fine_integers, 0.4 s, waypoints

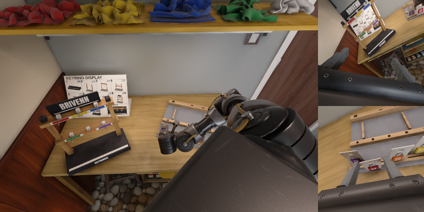R 410 -468 94, 38 -66 -65, -86 -51 0, 61. L 341 138 268, 75 -59 -30, -59 -40 -69, 110. Base. Head -45 46. Camera 107 -57 825, 49 -49 -72, -71 -71 0
41044,-46803,9417,21950,-12543,10053,6131,34139,13773,26755,-18191,16610,-18011,11000,0,0,0,-7863,7980

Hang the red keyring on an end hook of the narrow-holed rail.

41342,-47234,8960,21950,-12529,10100,4930,34148,13796,26749,-18187,16605,-18017,11000,-10,0,0,-7878,7980
